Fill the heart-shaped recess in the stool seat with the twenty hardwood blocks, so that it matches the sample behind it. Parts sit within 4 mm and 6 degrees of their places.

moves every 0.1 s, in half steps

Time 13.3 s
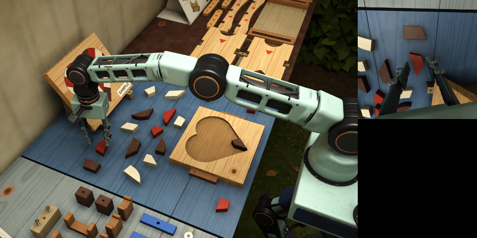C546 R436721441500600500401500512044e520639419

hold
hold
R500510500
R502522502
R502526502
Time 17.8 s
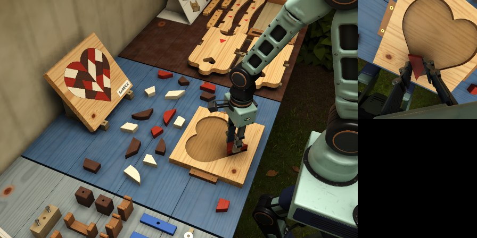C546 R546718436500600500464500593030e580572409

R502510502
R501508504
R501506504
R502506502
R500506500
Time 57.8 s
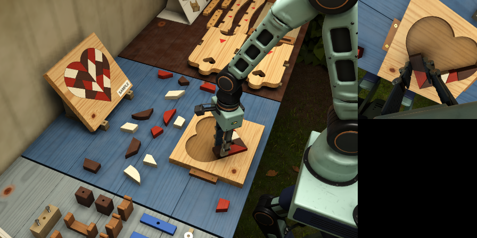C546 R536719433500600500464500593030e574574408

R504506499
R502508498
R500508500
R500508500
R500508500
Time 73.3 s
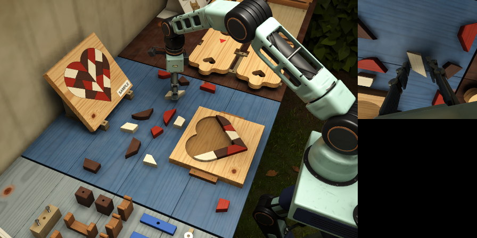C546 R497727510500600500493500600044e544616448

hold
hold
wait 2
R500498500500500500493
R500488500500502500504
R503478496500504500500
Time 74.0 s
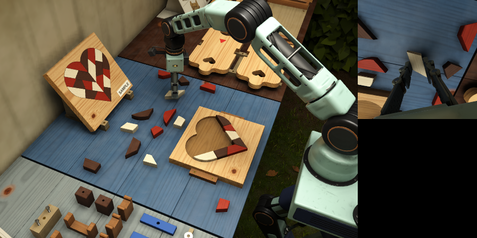C546 R497727510500600500493500600030e544616448

R510472480500512500500
R522472462498524500500
R538468436500542500500
R553468413500556498500
R563470395498568498500
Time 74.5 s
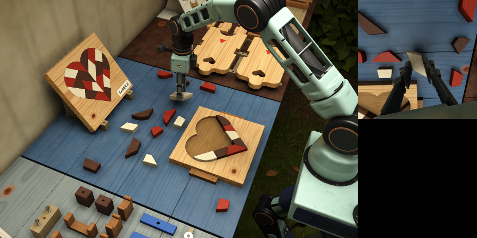C546 R505719496499600501524499597030e548600436

R565474391498572498500
R568482387496574497500
R566486387496574497500
R563494393498572498500e533454421
R559498404498564498500e530466433
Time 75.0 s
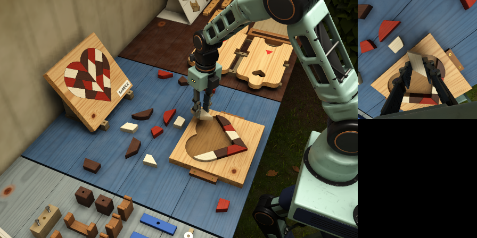C546 R523714467499600501580500560030e558583414

R544506425498548498500
R531512451498532498500
R515514477498516498500
R506510491498506500500
R500506498
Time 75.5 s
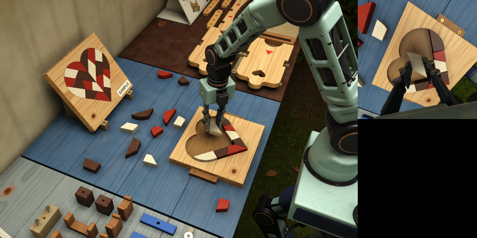C546 R530716455500600500593500537030e561579407

R498502500500500500500
hold
hold
hold
R502504500
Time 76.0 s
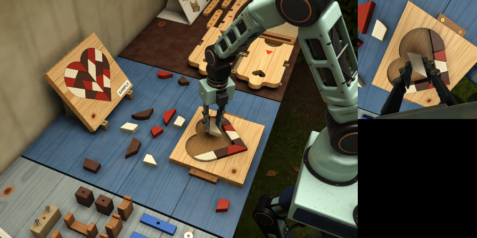C546 R530717455500600500593500537030e561580407

R504508499
R504512499
R502512498
R500512500
R500510500
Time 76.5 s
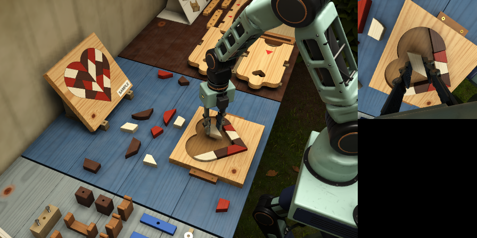C546 R531720455500600500593500537030e560581408

R500510500
R500510500
R500510500
R500508500
R500508500
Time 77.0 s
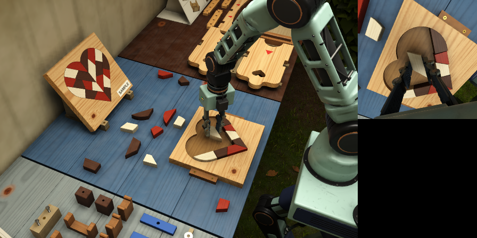C546 R531722455500600500593500537030e558582409

R500508500
R500506500
hold
hold
R500500500500500500510
R500500500500500500509
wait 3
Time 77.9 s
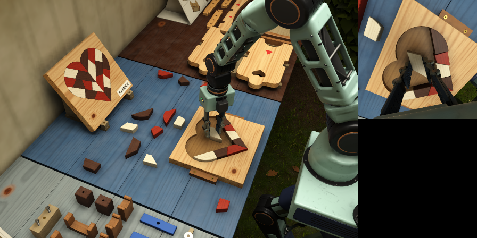C546 R531724455500600500593500537030e557583410

hold
hold
hold
R500500500500500500504
R500490500
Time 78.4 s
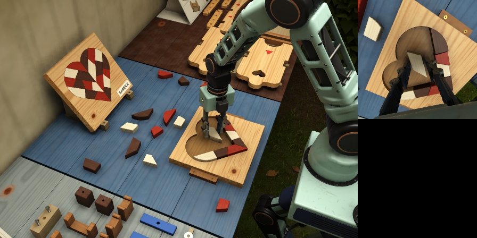C546 R531724455500600500593500537040e557583410

R500478502500502500500
R500470512500512500500
R501470525500526500500
R500480547500548500500
R500490567500570500500
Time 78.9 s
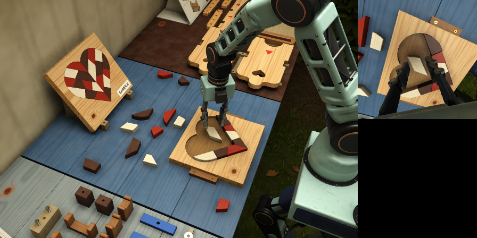C546 R531717460499600500599500517044e559581409

R501498584500584500500
R501500592500594500500
R503502595500596500500
R503502595500596500500
R503500593502596500500e452556535
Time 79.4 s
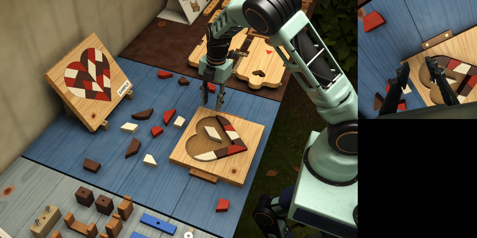C546 R531717485500600499577500436044e547592418

R501500592502596500500
R501502592502596500500
R503502595502596500500
R502502590500594500500
R501502584500588500500
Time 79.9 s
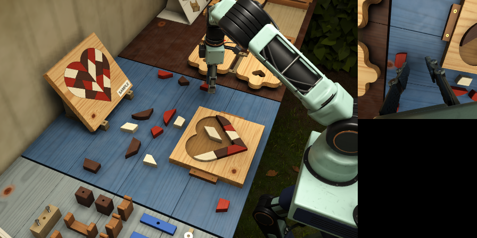C546 R531717510500600499497499400044e537609431

R503508566502568500500
R502516547502550500500
R501520527502528500500
R500518512502512500500
R500510502
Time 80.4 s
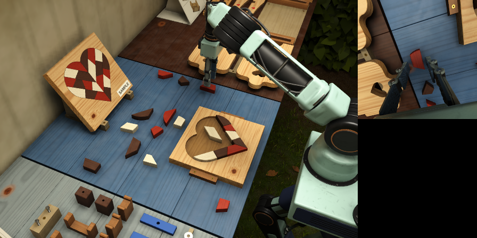C546 R532721521500600499458499409044e536619439

hold
hold
R500512500
R500522500
R500526500
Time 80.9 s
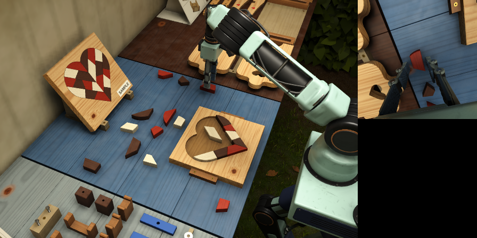C546 R532723521500600500458500409044e536620440

R498522500
R498516500
R500510500e494510499
hold
R500502500500500500481
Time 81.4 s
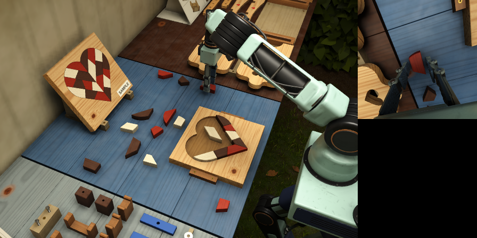C546 R532727521500600500458500409044e535623440

hold
hold
hold
hold
R500492500500498500493
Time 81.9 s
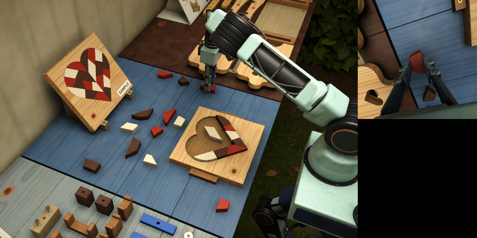C546 R532727521500600500458500409030e535623440

R498482498500496500504
R499476487500484500500
R497476475500468500500
R495476456500446500500
R492476441500426500500
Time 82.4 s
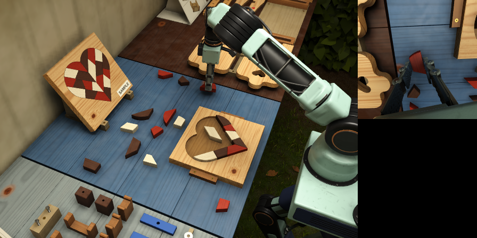C546 R531722515500600500481500402030e536615435

R492476431500412500500
R491476427500406500500
R491478425500402500500e524442452
R491480425498402498500
R491484425498404498500
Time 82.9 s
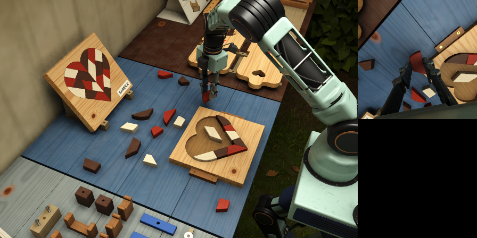C546 R529716496499600501564501423030e542598422

R493486427498404500500
R491492425500402500500
R491498427500406500500
R491500427498408500500
R493500435498416500500
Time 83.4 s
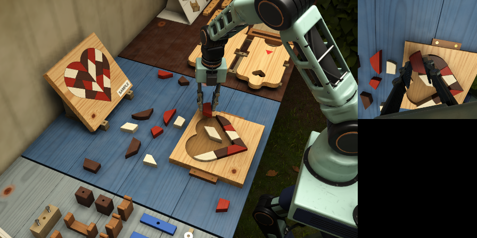C546 R526714474499600501600501509030e553586414

R496506452500436500500
R497510467500456500500
R497512483498478500500
R499510496
hold
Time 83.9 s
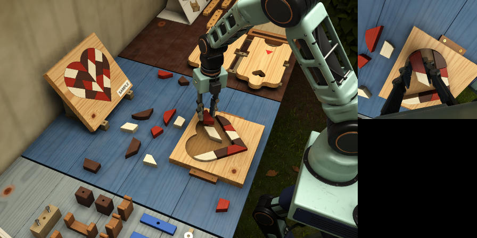C546 R526717468500600500593500537030e556584414

R500502500500500500500
hold
hold
hold
R500504500
R502508500502500500500
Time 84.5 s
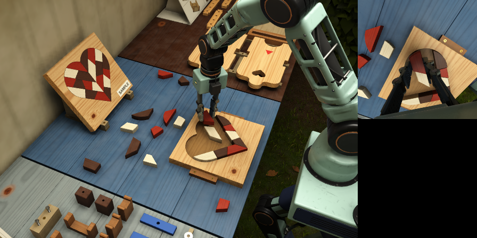C546 R525717468500600500593500537030e556584414

R502510500
R500510498
R500508498
R498508498
R498508498
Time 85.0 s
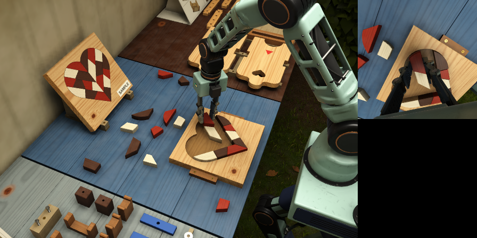C546 R526719467499600501593500537030e555585414

R498506498
R500506498
R500508500
R500510500
R500508500
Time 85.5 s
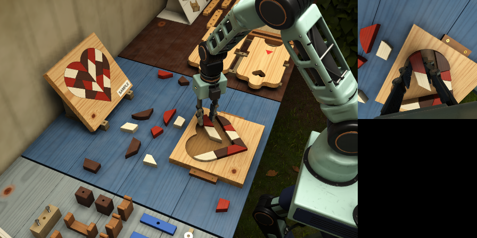C546 R525722467499600501593500537030e554586415

R502508500
R500508500
R500506500
hold
hold
R500500500500500500510
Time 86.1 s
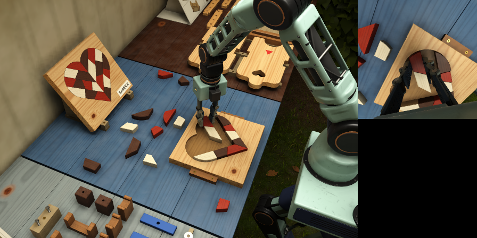C546 R526723467499600501593500537030e553587416

R500500500500500500509
hold
hold
R500498500500500500504
R498486500
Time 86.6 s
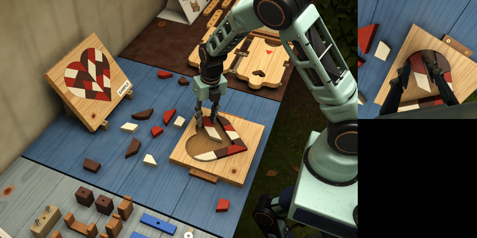C546 R526723467499600501593500537040e553587416

R494474499500502500500
R479470492500506500500
R459474483500512500500e488500469
R429484469498520500500
R402494459500526498500
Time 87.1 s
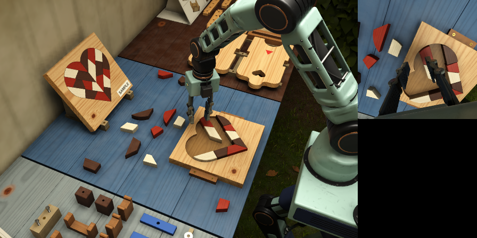C546 R516717463499600500596501528044e551586409

R385500454500532498500
R376500448500536500500
R378502450500536502500
R376500450500534502500
R380502451500534502500
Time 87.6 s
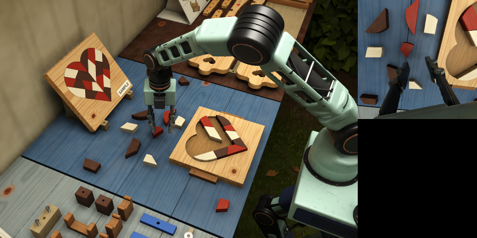C546 R484716450501600501600499497044e537599398

R391504455500530502500
R417512467500522502500
R445518478500516502500
R473520490
R491516496
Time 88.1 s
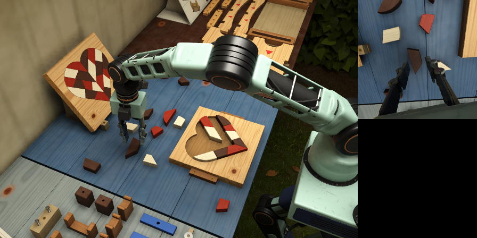C546 R464720441501600501597499478044e528611395

R500510502500502502500
hold
hold
R500498500
hold
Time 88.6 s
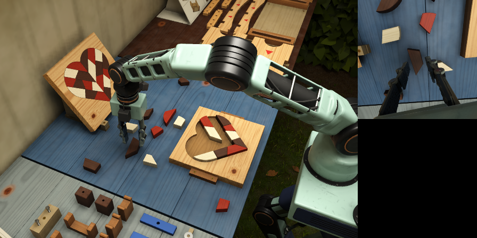C546 R464721442500600500597500477044e528611395

hold
R500512500500498500500
R498522500
R498526502
R498522502
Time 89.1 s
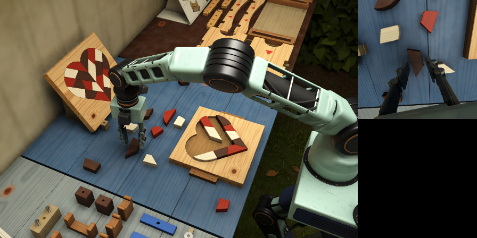C546 R464724441500600500597500478044e527613396

R500516500
R500510500
hold
R500502500500500500481
hold
